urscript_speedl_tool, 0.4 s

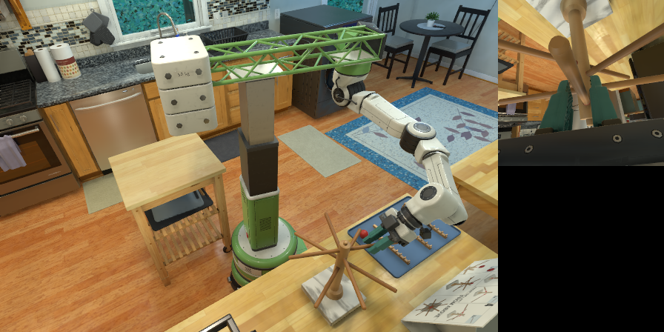R 333 774 550, -65 75 -9, 13 0 -99, 25. Base. Camera 1053, -3 63 78, 100 5 0

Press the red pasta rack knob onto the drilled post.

speedl(in_tool([-0.001, -0.001, -0.007, 0.00, 0.00, 0.00]), a=5)
rq_move(186)
set_base([0.000, 0.000, 0.000])
